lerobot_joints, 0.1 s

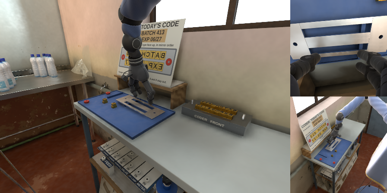R joints 105 33 -114 119 -62 -12 85, 721 -81 61, 27 11 -95, 2 99 12, 80, tips 0 -52 177, 15 50 178, -15 51 178. Torso joints 638. Base. Camera 313 -606 320, 58 73 -36, 78 -63 -2
{"j1.pos": 104.6, "j2.pos": 33.1, "j3.pos": -114.3, "j4.pos": 118.8, "j5.pos": -61.8, "j6.pos": -12.3, "j7.pos": 84.9, "grip.pos": 53, "thumb_x.pos": 0.0, "thumb_y.pos": -51.9, "thumb_z.pos": 176.8, "index_x.pos": 15.2, "index_y.pos": 50.4, "index_z.pos": 178.1, "middle_x.pos": -15.2, "middle_y.pos": 50.8, "middle_z.pos": 177.9, "t1.pos": 638.5, "forward.pos": 0.0, "left.pos": 0.0, "turn_left.pos": 0.0}

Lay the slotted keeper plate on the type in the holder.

{"j1.pos": 103.5, "j2.pos": 32.7, "j3.pos": -114.6, "j4.pos": 118.2, "j5.pos": -61.6, "j6.pos": -12.7, "j7.pos": 84.3, "grip.pos": 53, "thumb_x.pos": 0.0, "thumb_y.pos": -52.0, "thumb_z.pos": 176.9, "index_x.pos": 15.2, "index_y.pos": 50.8, "index_z.pos": 178.1, "middle_x.pos": -15.2, "middle_y.pos": 51.3, "middle_z.pos": 178.0, "t1.pos": 638.5, "forward.pos": 0.0, "left.pos": 0.0, "turn_left.pos": 0.0}
